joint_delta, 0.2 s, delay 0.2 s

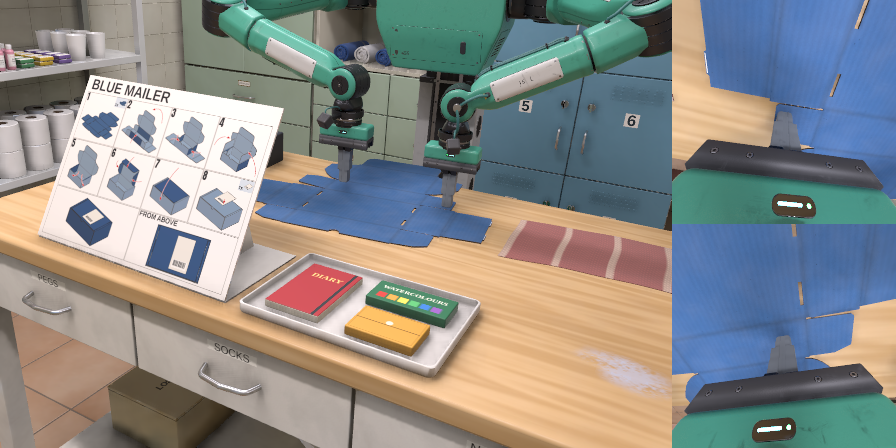R joints 80 29 -107 109 -106 73 81, 482 -85 31, -1 -1 -100, 4 -100 1, 0. L joints 87 36 -119 113 75 -63 -98, 475 151 15, 0 0 -100, 2 -100 0, 0. Torso joints 665. Base. Camera 1708 419 468, -85 -36 -39, -41 91 4

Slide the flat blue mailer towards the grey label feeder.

R489487485484486481504500 L508508502509506495497500 B500500500
